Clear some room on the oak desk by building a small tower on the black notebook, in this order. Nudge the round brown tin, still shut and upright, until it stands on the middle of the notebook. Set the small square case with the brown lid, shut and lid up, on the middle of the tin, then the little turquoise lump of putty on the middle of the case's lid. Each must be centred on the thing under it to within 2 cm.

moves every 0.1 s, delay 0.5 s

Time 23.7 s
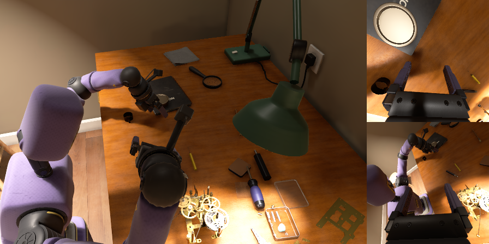C542 R487607355483549585592538496068e473634304 L479667454537590520575484435068e411645459

L497497502
hold
hold
hold
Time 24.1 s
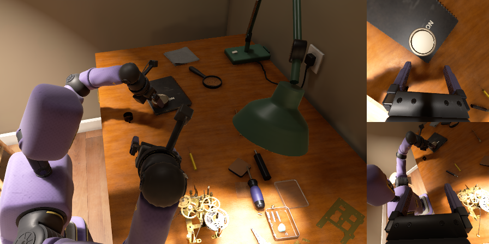C542 R487607355483549585592538496068e473634304 L475662462530588538581498442068e411642459

hold
L498499498
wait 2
L499499499
hold
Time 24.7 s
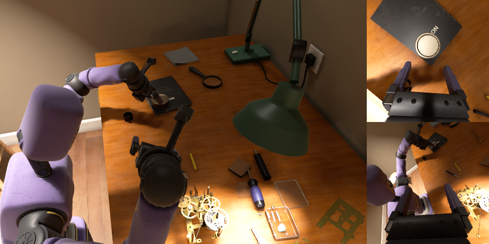C542 R487607355483549585592538496068e473634304 L474661463528587541582500443068e411642459

hold
L500507501500500500484
L502516503
L503522504
L503523505
L502516510
L502507515
